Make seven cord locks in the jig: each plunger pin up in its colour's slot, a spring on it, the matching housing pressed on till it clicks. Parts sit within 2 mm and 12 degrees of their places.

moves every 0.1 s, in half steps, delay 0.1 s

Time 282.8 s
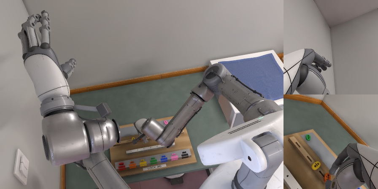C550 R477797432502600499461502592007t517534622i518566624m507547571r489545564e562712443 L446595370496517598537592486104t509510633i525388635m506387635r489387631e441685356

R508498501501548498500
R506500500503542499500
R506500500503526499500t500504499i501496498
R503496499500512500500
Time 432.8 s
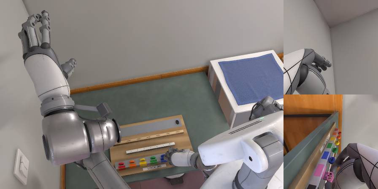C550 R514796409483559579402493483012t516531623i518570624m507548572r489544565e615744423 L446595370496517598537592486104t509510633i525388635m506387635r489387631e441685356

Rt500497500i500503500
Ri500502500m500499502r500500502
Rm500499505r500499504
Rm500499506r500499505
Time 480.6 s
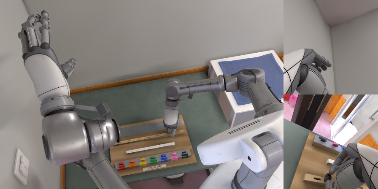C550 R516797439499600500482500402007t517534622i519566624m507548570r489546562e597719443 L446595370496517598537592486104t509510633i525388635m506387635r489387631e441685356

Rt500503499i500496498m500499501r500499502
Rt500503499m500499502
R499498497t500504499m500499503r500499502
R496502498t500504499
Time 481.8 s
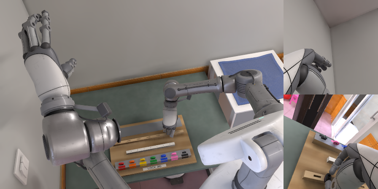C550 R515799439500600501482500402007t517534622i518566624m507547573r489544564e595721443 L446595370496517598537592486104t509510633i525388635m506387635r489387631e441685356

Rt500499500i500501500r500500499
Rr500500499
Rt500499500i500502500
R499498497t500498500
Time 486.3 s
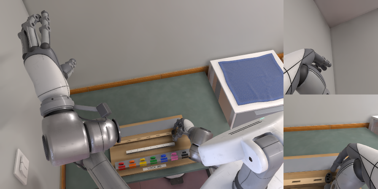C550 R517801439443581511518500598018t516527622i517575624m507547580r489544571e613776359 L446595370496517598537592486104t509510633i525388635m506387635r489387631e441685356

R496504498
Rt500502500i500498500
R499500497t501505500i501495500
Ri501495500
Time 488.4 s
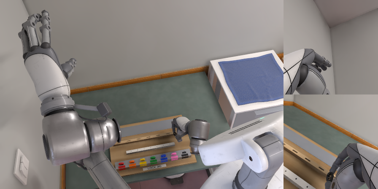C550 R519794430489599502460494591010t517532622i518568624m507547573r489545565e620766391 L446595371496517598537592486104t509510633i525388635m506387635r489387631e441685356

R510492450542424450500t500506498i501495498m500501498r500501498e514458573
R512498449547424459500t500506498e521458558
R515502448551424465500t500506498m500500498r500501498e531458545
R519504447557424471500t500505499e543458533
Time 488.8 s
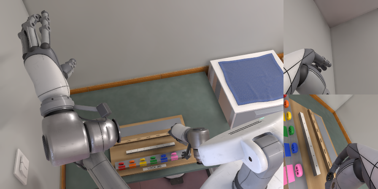C550 R522792421513593535416491554010t517533622i518568624m507548571r489546563e624758402 L446595370496517598537592486104t509510633i525388635m506387635r489387631e441685356

R520504450560426481500e551454527
R522506453557428489500e557450523
R521508459550436494500e554450520
R514506471535454499500e537462515
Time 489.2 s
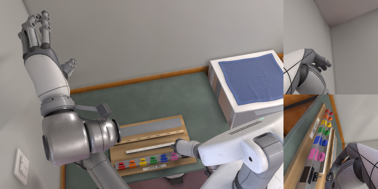C550 R526792413495568573400491502010t517533622i518568624m507548570r489546562e635749407 L446595370496517598537592486104t509510633i525388635m506387635r489387631e441685356

R509504482520474499500e520476510
hold
R500500496502496501500t500505499
R499500497t500503499i500497499m500500501r500499501
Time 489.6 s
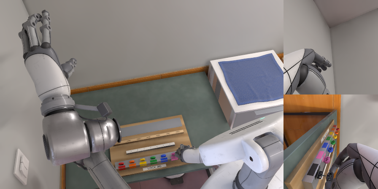C550 R527792410483559579402493484010t517533622i518568624m507548570r489546562e638746408 L446595371496517598537592486104t509510633i525388635m506387635r489387631e441685356

Rt500503499m500500502r500499502
Rt499504499m500500503
Rt500504499r500500502
R499500497501500498500
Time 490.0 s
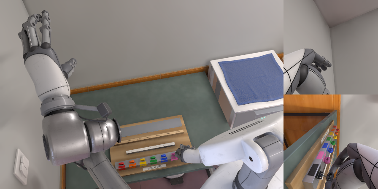C550 R527793411482558579402492484010t517532622i518569624m507548572r489545564e638746408 L446595371496517598537592486104t509510633i525388635m506387635r489387631e441685356

R501502498503500499500
R501504498
R501506498
R499506497
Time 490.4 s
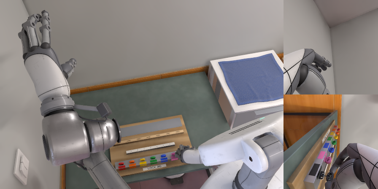C550 R527794411482558580402493484010t517532622i518569624m507548573r489545565e638746407 L446595370496517598537592486104t509510633i525388635m506387635r489387631e441685356

R501508498
R501508498
R499506497t500504499
R499504497t500504499
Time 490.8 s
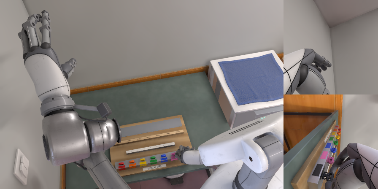C550 R527796411482558580402493484010t517532622i518569624m507548573r489545565e638747407 L446595371496517598537592486104t509510633i525388635m506387635r489387631e441685356

R501504498t499504499
Rt499504499
Rt499504499
R499500497t499504499
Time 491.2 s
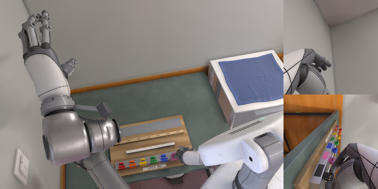C550 R527796411482558580402493484010t517532622i518569624m507548573r489545565e638747407 L446595370496517598537592486104t509510633i525388635m506387635r489387631e441685356

Rt499504499
Rt499504499
Rt499503499i500497499
Rt500501500i500499500
Rt500499500i500501500
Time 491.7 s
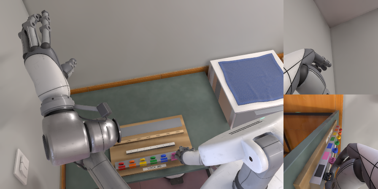C550 R527796411482558580402493484010t517532622i518569624m507548573r489545565e638747407 L446595371496517598537592486104t509510633i525388635m506387635r489387631e441685356

hold
Rt500499500i500501500
Rt500499500i500501500
Rt500497500i500503500
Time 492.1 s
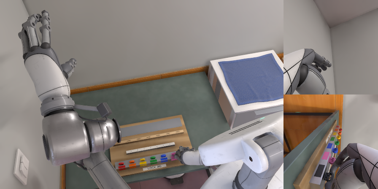C550 R527796411482558580402493484012t516531622i518570624m507548573r489545565e638747407 L446595370496517598537592486104t509510633i525388635m506387635r489387631e441685356

Ri500502500
Rt500499500m500500502r500499502
Rm500499505r500499504
R501496498m500499506r500499505
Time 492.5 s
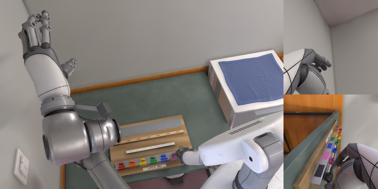C550 R527796411482558580402493484015t516529622i518572624m507548574r489545566e638747407 L446595370496517598537592486104t509510633i525388635m506387635r489387631e441685356

R501492498r500499504
R501488498m500500503
R501482498496500498500r500500502
R501478498490500498500t500502500i500498500
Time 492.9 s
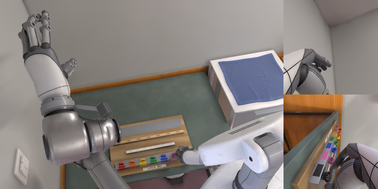C550 R527795411483558580402493484015t516529622i518572624m507547580r489543570e638746407 L446595370496517598537592486104t509510633i525388635m506387635r489387631e441685356

R499480502470500494500t501505500i500495500
R498484506445500491500t501505500i500494500e497444559
R499486508426498485500t501505500i501494500e491410585
R498486510417496481500t501505500i501494500e483384599
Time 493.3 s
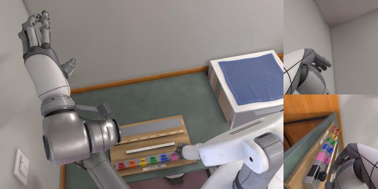C550 R527792411487583554401494485007t517534622i518567624m507547580r489544571e638735418 L446595370496517598537592486104t509510633i525388635m506387635r489387631e441685356

R498488510416496479500t501505500i501494500
R498490510424496480500t501505500i501494500
R498490506447496487500t501505500i501494500
R498492504469498492500t501505500i500494499
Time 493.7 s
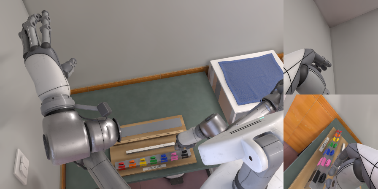C550 R527792412498600509401499484000t518539622i519561624m507547580r489544571e632713434 L446595371496517598537592486104t509510633i525388635m506387635r489387631e441685356

Rt501505500i500495499
R501498498496500498500t501502500i500499500
Rt500506498i501494497m500500499r500500499
Rt501508497i502492496m500500496r500500497
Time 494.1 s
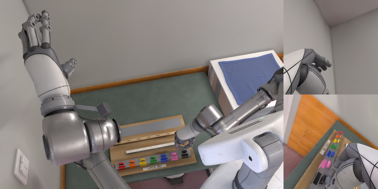C550 R527791411500600500401500483000t518543623i520557624m507547580r489544571e631710436 L446595370496517598537592486104t509510633i525388635m506387635r489387631e441685356

Rt502514494i503486492
Rt501509496i502491495m500500496r500500497
R502502496t500502499i500497499m500500497r500500497
R501506492t500501499i500498499m500500497r500500497
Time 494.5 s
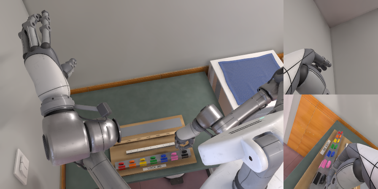C550 R527791411500600500401500483000t519544622i520555624m507547575r489544568e631710436 L446595371496517598537592486104t509510633i525388635m506387635r489387631e441685356

R502510490i500498499m500500497r500500497
R501508492m500501498r500501498
R500504496i501499499
R500504496t500502499m500500501
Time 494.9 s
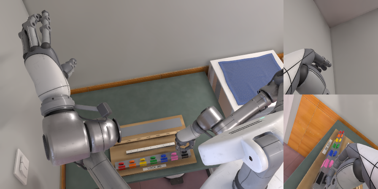C550 R527793410500600500401500483000t518543622i520556624m507548572r489545564e631712435 L446595371496517598537592486104t509510633i525388635m506387635r489387631e441685356

R500506496
R501508498r500500501
R501508498i500498499
R501510498
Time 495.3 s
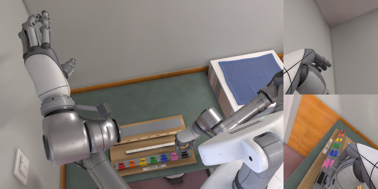C550 R527794410500600500401500483000t518543622i521555622m507547573r489545565e631713435 L446595370496517598537592486104t509510633i525388635m506387635r489387631e441685356

R503512499t501506498i500495498
R503516499t503514495i502488494
R503518499t504521491i504482489m500500498r500500498
R503520499m500500497r500501497
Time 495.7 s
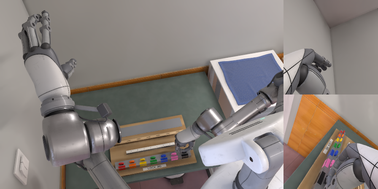C550 R527795410500600500401500483000t519544620i520554621m507547573r489545565e631713435 L446595370496517598537592486104t509510633i525388635m506387635r489387631e441685356

R503522499m500500497
R503522499t502521492i503482490m500501497r500501498
Rt502521492r500501498
Rt502522493m500501498
R504520500t499497503i499503504m499499511r500497510
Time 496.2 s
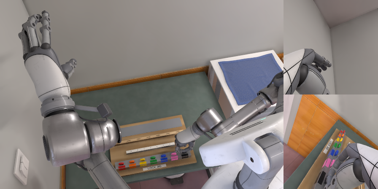C550 R527795410499600500401499483000t519544620i521553620m507548569r489546561e631714435 L446595370496517598537592486104t509510633i525388635m506387635r489387631e441686356

Rt500499503i499502504
R504512500i499502503
R504502502t499496502i498509503
R506482500500504500500t499492502i498512502
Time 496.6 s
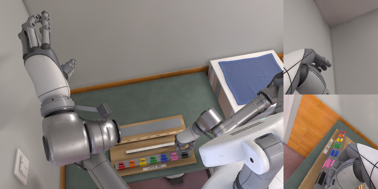C550 R527795410500600500401500483000t518542621i520554622m506547580r489543571e631713435 L446595370496517598537592486104t509510633i525388635m506387635r489387631e441686356

R510458497500508500500t498488501i497516502
R516434492500514500500t498489500i498515500
R522426489500520500500t498490500i498512500
R520442489500518500500t499490500i499511500
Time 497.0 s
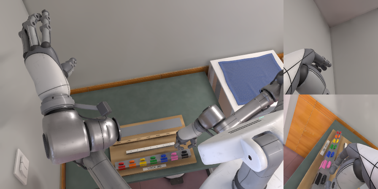C550 R529786410500600500400500491014t516530622i518572623m506547580r489543572e636707434 L446595371496517598537592486104t509510633i525388635m506387635r489387631e441685356

R514462493501514498500t498489501i499510501e510474502
R509474495501510498500e495456517
R505474493500508500500e471424534
R507474494500508500500e454396544
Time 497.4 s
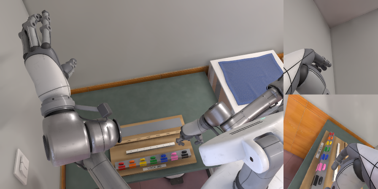C550 R532777408500600500400500501031t514518623i517583624m506547580r489543572e636698437 L446595371496517598537592486104t509510633i525388635m506387635r489387631e441685356

R510472496500510500500e444386542
R513472495500510500500e443392533 Le502504501
R514468493498510499500e436392526
R514466493498512499500e428388522
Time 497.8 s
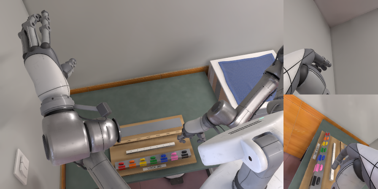C550 R534772408499600501400499508032t514518623i517583624m506547580r489543572e625675443 L446595371496517598537592486104t509510633i525388635m506387635r489387631e441685356

R513468495499510497500e431400515
R510476497499508497500e449428507
Re472464504
hold
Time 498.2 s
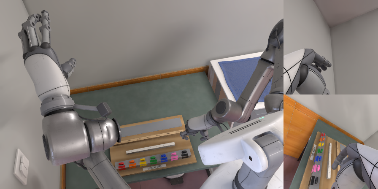C550 R537766407499600500401499515032t514518623i517583624m506547580r489543572e616661445 L446595370496517598537592486104t509510633i525388635m506387635r489387631e442685356

hold
hold
R499498497
hold
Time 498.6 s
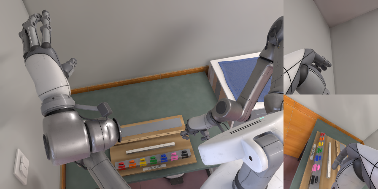C550 R537767407500600500401500515032t514518623i517583624m506547580r489543572e615661445 L446595371496517598537592486104t509510633i525388635m506387635r489387631e441685356

hold
hold
hold
hold
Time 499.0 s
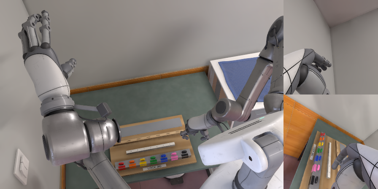C550 R537766407500600500401500515032t514518623i517583624m506547580r489543572e615661445 L446595370496517598537592486104t509510633i525388635m506387635r489387631e441685356

hold
hold
hold
hold
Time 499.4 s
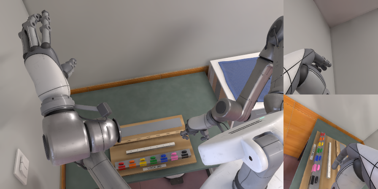C550 R537766408500600500401500515032t514518623i517583624m506547580r489543572e615661445 L446595371496517598537592486104t509510633i525388635m506387635r489387631e441685356

hold
hold
hold
hold
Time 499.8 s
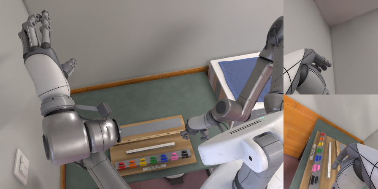C550 R537766408500600500401500515032t514518623i517583624m506547580r489543572e615661445 L446595371496517598537592486104t509510633i525388635m506387635r489387631e441685356

done
